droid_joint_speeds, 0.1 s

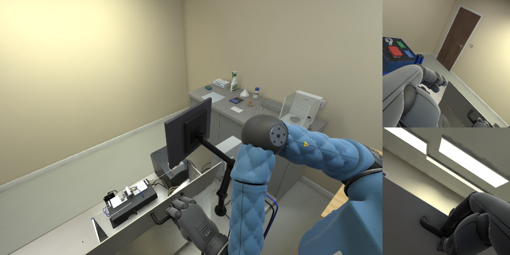R joints 121 -6 -136 108 -127 117 -30, 532 -123 1453, 70 -50 -52, 37 -37 85, 0, tips 16 36 124, 24 52 124, 6 48 124, -13 48 120. L joints 80 44 -33 135 -111 89 -60, 406 101 1642, 23 -84 -49, -96 -29 6, 96, tips 17 13 122, 29 -106 124, 6 -107 125, -18 -107 121. Torso joints 701. Camera 418 115 1932, 14 -80 -59, -99 -13 -5

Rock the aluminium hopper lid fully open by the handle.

[0.10, -0.10, -0.06, 0.01, 0.15, -0.08, 0.09, 1.00, -0.001, -0.010, -0.002, 0.001, 0.012, -0.004, 0.000, 0.000, 0.000, -0.001, 0.015, -0.002, -0.01, 0.00, -0.01, -0.02, -0.01, -0.01, -0.02, 0.00, 0.000, 0.000, 0.000, 0.000, 0.000, 0.000, 0.000, 0.000, 0.000, 0.000, 0.000, 0.000, 0.001]
